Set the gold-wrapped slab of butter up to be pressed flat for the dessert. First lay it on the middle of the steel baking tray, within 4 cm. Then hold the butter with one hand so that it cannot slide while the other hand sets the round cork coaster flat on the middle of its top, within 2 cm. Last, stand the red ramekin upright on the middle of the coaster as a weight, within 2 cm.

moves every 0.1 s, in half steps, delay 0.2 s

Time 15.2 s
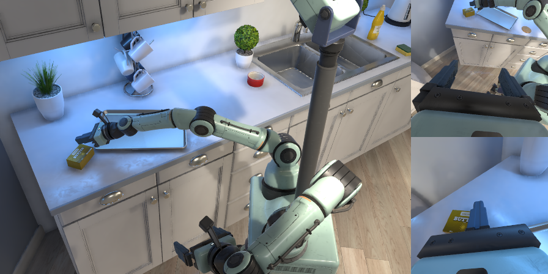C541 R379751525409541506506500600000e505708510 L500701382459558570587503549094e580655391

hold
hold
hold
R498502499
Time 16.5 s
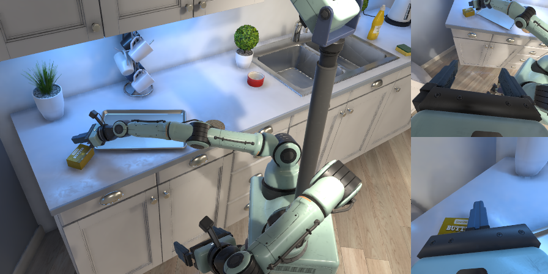C541 R375753527409539510512501599000e501722506 L500701382459558570587503549094e580655391

R503508508502500501500
R508502509
R513500503
R515506495
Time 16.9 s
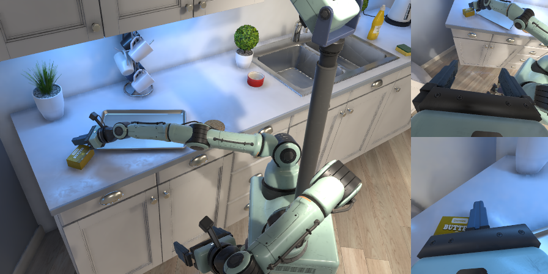C541 R375755528408539511512500599000e501723507 L500701382459558570587503549094e580655391

R517512499498502499500
R516514503
R516512503
R515508495
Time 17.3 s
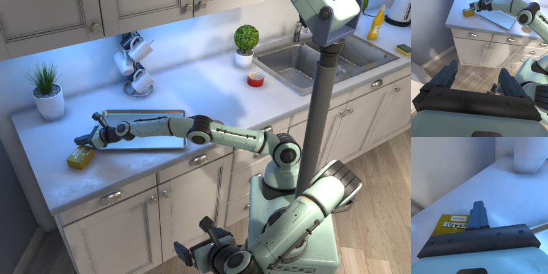C541 R377755527408538511512501599000e502717508 L500701382459558570587503549094e580655391

R516508490
R518512492501498496500
R517514496
R517510496e511490539
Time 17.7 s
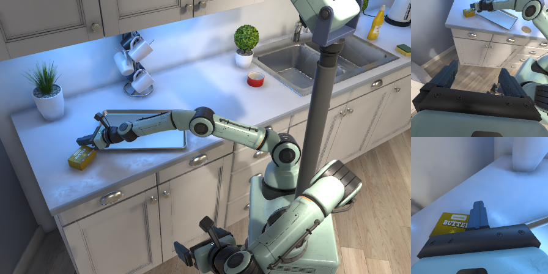C541 R379755527408538511513501599000e504712513 L500701382459558570587503549094e580655391

R515504495500500500500
R515504495
R514504493
R514504493
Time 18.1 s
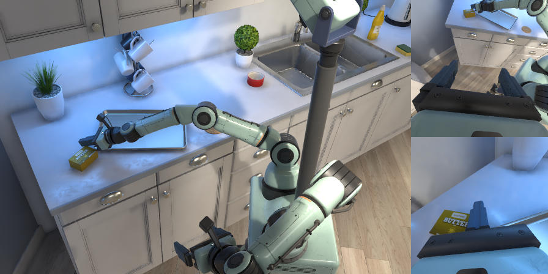C541 R382755526408538511512500599000e507709521 L500701382459558570587503549094e580655391

R514504496
R512504495
R514504496
R512504495
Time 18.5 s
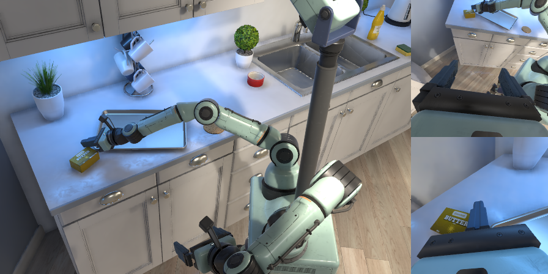C541 R384755524408539511512500599000e508707523 L500701382459558570587503549094e580655391

R514504496
R512504495
R514504493
R512504492
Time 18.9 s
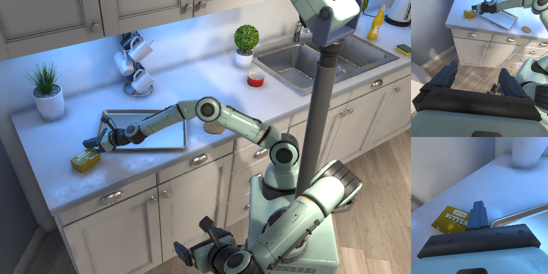C541 R387755523408539511512500599000e510705526 L500701382459558570587503549094e580655391

R511504494
R511504494
R511504494
R514504491
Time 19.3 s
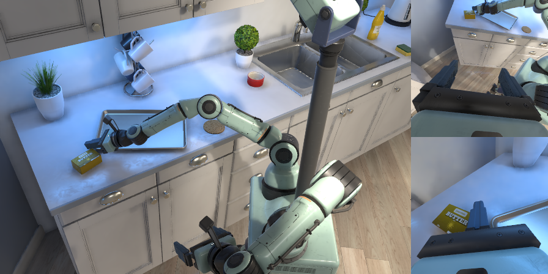C541 R389755522408539511512500599000e510704527 L500701382459558570587503549094e580655391

R512504492
R512504492
R509504492
R508504494
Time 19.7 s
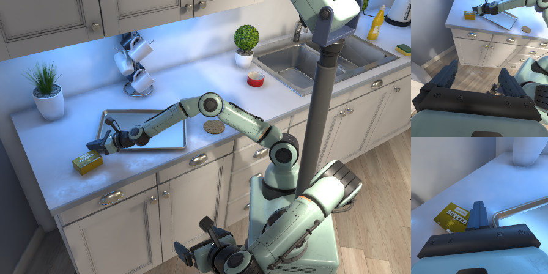C541 R391755521408539511512500599000e512702528 L500701382459558570587503549094e580655391

R505504497
hold
hold
hold
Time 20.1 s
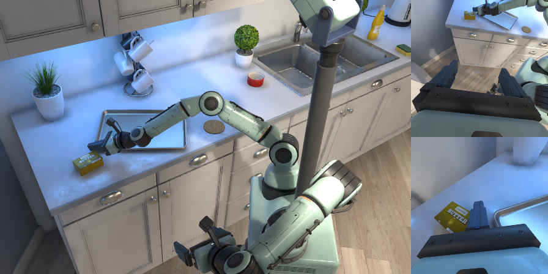C541 R392755520408539511512500599000e512701529 L500701382459558570587503549094e580655391

R500482500
R501462498498496499500
R509456492501486496500
R516470488501474493500
R523490480502464489500
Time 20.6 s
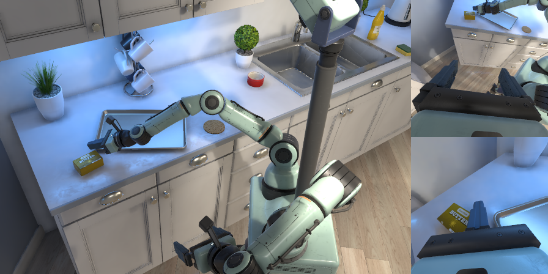C541 R392750519408539509509500600000e514698528 L500701382459558570587503549094e580655391

R524498478502460486540
R527500475502456486540
R528500474502456486540
R528500477501456487540
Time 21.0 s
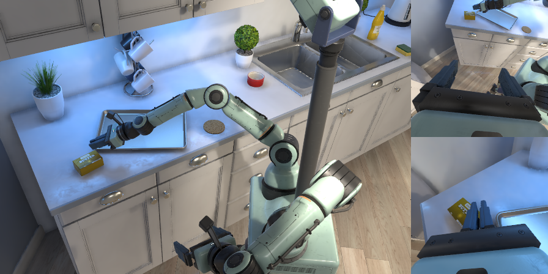C541 R396749516411545492490499599024e516694530 L500701382459558570587503549094e580655391

R527500478501460487540
R520500486501472490515
hold
hold
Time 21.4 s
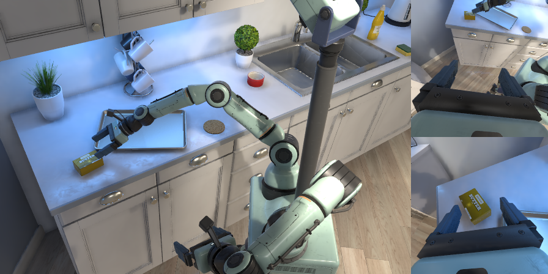C541 R401749512420552470465500594094e518692531 L500701382459558570587503549094e580655391

hold
R500500500
R497502497499498502500
R486514488498492506500
R473528476496484510500
R464540471495484512500
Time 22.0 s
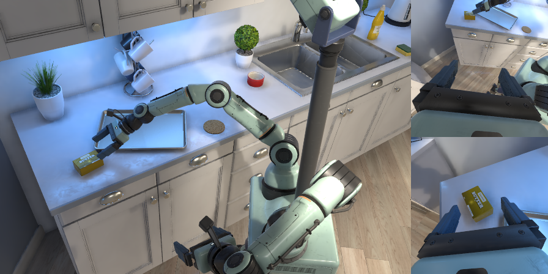C541 R402749511422553467461500592094e518692531 L500701382459558570587503549094e580655391

R463544473495486509500
R466544475
R470544477
R473538479
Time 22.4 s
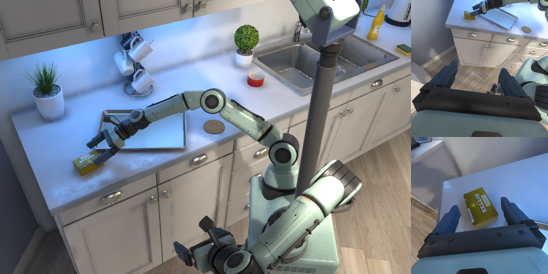C541 R396756507422547458453500588094e512705531 L500701382459558570587503549094e580655391

R479534484
R487520491
R494510495
hold
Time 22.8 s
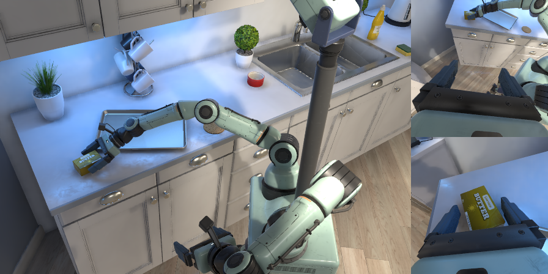C541 R391762503423547458452500588094e508712528 L500701382459558570587503549094e580655391

R500500500502500501497
R500500500500500500496
R500500500500500500497
hold
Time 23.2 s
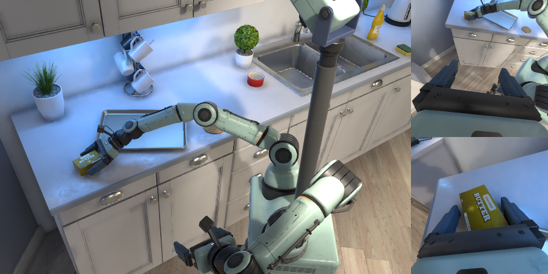C541 R391763503422547458452500588090e508713528 L500701382459558570587503549094e580655391

R500500500500500500497
hold
R500500500500500500497
hold
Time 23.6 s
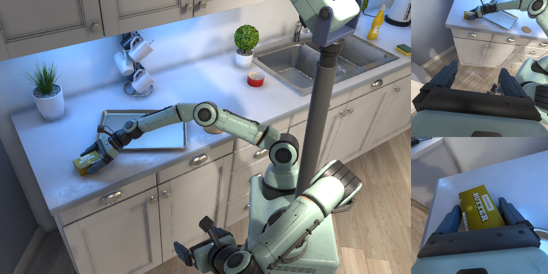C541 R391763503423547458452500588084e508713527 L500701382459558570587503549094e580655391

R500500500500500500497
hold
R500500500500500500497
hold
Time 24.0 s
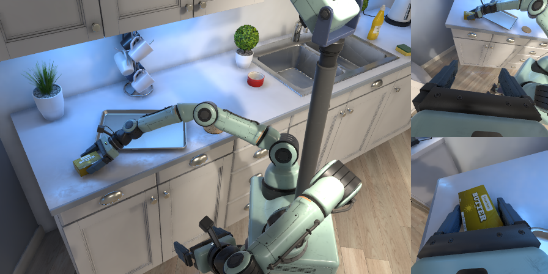C541 R391763503423547458452500588078e508713528 L500701382459558570587503549094e580655391

R500500500500500500497
hold
R500500500500500500497
hold
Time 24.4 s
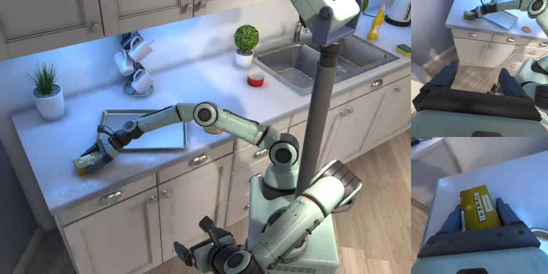C541 R391763503423547458452500588073e508713528 L500701382459558570587503549094e580655391

R500500500500500500497
hold
R500500500500500500497
hold
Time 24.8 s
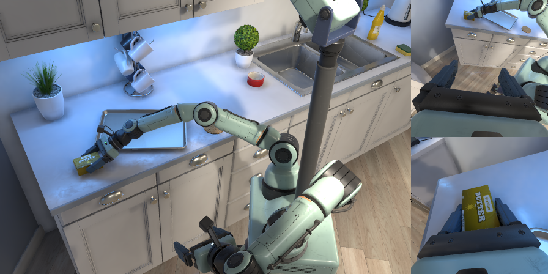C541 R391763503423547457452500588068e508713528 L500701382459558570587503549094e580655391

R500500500500502500497
hold
hold
hold
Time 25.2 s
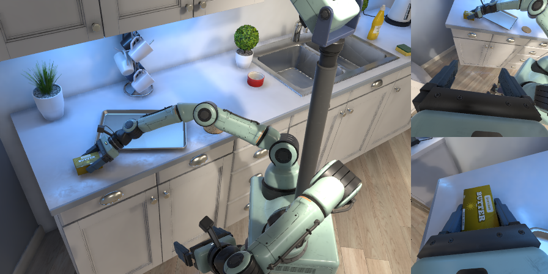C541 R391763503423547458452500588065e508713527 L500701382459558570587503549094e580655391

R499472504500506500500
R502444510500514500500
R510420525502526501500
R526422541500534500500
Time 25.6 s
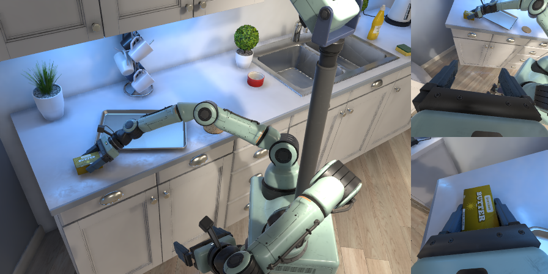C541 R391760503421547460455500589065e509709527 L500701382459558570587503549094e580655391

R538446560500542500500
R546468572499546502500
R554490578500546500500
R558498582500546500500
